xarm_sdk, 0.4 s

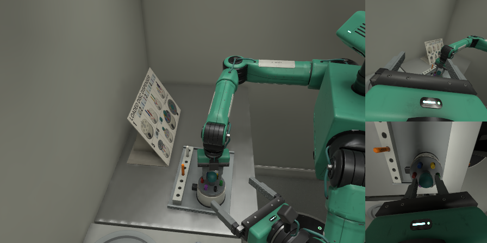R 469 149 930, 0 0 -100, -95 -31 0, 46. L 357 428 1217, 80 -59 -7, -60 -80 -3, 110. Base. Camera 330 859 1777, 26 -73 -63, -95 -31 -2
right.set_servo_cartesian([469.4, 149.1, 929.6, 180.0, 0.0, -71.9])
right.set_gripper_position(355)
left.set_servo_cartesian([357.3, 427.8, 1216.7, -157.3, -85.6, -59.1])
left.set_gripper_position(850)
base.move(0.0, 0.0, 0.0)

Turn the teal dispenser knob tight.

right.set_servo_cartesian([469.6, 148.4, 929.6, 179.8, 0.0, -55.1])
left.set_servo_cartesian([357.5, 427.6, 1216.8, -156.3, -85.6, -60.2])
base.move(0.0, 0.1, 0.0)
